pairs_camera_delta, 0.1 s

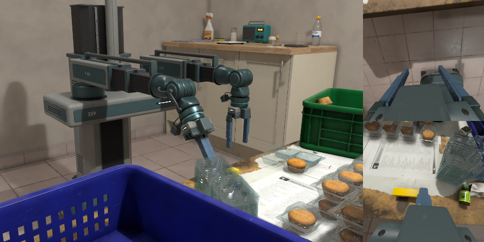R 89 127 900, 38 89 -24, -77 16 -62, 0. L 208 78 1273, -1 97 26, -77 16 -62, 80. Camera 404, 1 -97 -26

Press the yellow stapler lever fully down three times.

R: position x=-1 y=+10 z=+1 rotation rx=+3.2 ry=-0.7 rz=+2.5 | L: position x=+0 y=+0 z=+0
